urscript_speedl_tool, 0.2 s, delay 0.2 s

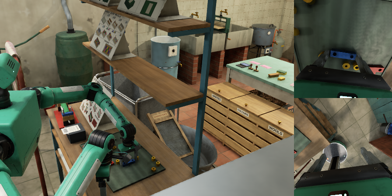R -159 771 810, 0 100 0, 5 0 -100, 110. L -108 1063 1329, -1 100 0, -87 -1 -49, 86. Base. Camera 1957, 0 44 90, 100 0 0

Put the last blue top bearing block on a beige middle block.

speedl(in_tool([0.000, 0.000, 0.000, 0.00, 0.00, 0.00]), a=5) # right
rq_move(0) # right
speedl(in_tool([-0.001, 0.001, 0.002, 0.00, 0.00, 0.00]), a=5) # left
rq_move(56) # left
set_base([0.000, 0.000, 0.00])
